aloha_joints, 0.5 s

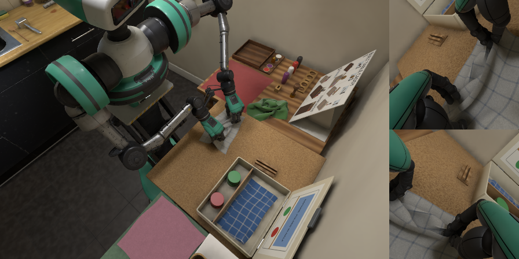R joints 35 5 -83 101 -4 -93 81, 323 129 46, 0 1 -100, 100 4 0, 0, tips 12 49 121, 25 52 126, 6 63 123, -10 43 56, -22 42 51. L joints 3 87 -49 128 14 -28 58, 314 271 30, -1 1 -100, -92 38 1, 33, tips 15 -23 125, 23 -71 126, 6 -71 125, -10 -40 66, -21 -40 59. Torso joints 322. Base. Camera 631 -310 926, -39 38 -84, 77 64 -7
[0.056, 1.524, -0.864, 2.233, 0.250, -0.484, 1.020, 0.35, 0.015, -0.023, 0.125, 0.023, -0.071, 0.126, 0.006, -0.071, 0.125, -0.010, -0.040, 0.066, -0.021, -0.040, 0.059, 0.614, 0.091, -1.441, 1.755, -0.064, -1.625, 1.411, 0.00, 0.012, 0.049, 0.121, 0.025, 0.052, 0.126, 0.006, 0.063, 0.123, -0.010, 0.043, 0.056, -0.022, 0.042, 0.051, 0.322, 0.000, 0.000, 0.000]

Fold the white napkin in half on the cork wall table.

[0.046, 1.479, -0.872, 2.192, 0.224, -0.477, 1.011, 0.34, 0.015, -0.023, 0.125, 0.023, -0.071, 0.126, 0.006, -0.071, 0.125, -0.010, -0.040, 0.066, -0.021, -0.040, 0.059, 0.614, 0.091, -1.441, 1.756, -0.064, -1.625, 1.411, 0.00, 0.017, 0.060, 0.117, 0.021, 0.041, 0.121, 0.006, 0.060, 0.122, -0.010, 0.043, 0.056, -0.021, 0.041, 0.051, 0.322, 0.000, 0.000, 0.000]
